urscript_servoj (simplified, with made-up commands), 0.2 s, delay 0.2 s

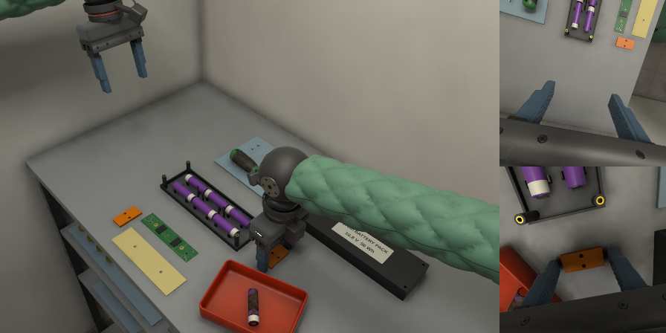R joints 66 48 -91 102 69 -75 3, 730 -237 13, 0 0 -100, 81 -58 0, 67. L joints 76 26 -76 70 87 -91 -84, 944 108 229, -12 -16 -98, -81 58 0, 74. Torso joints 843. Base. Camera 208 -237 698, 74 8 -67, 14 -99 4
right: servoj([1.1505, 0.8326, -1.5933, 1.7747, 1.2073, -1.3036, 0.0468])
right: rq_move(101)
left: servoj([1.3341, 0.4592, -1.3242, 1.2227, 1.5195, -1.5964, -1.4577])
left: rq_move(83)
set_torso([0.843])
set_base([0.000, 0.000, 0.0000])

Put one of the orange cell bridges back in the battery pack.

right: servoj([1.1497, 0.8340, -1.5926, 1.7777, 1.2025, -1.3003, 0.0489])
right: rq_move(144)
set_base([0.000, 0.000, -0.0003])
